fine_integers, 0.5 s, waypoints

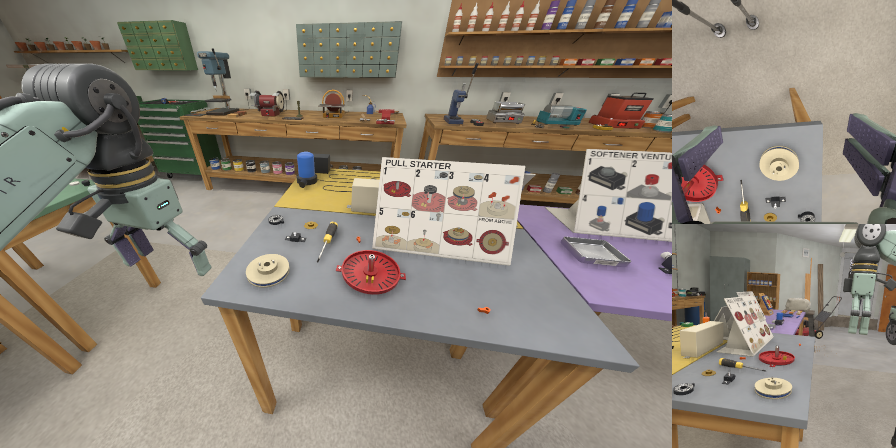R 454 365 234, 0 0 -100, 0 100 0, 120. Base. Camera 241 23 511, 81 22 -55, 26 -97 0
45356,36487,23443,-5,31390,20,11993,0,0,0

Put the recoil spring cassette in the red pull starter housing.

45337,36459,23459,-2,31400,9,11994,11342,8220,-1
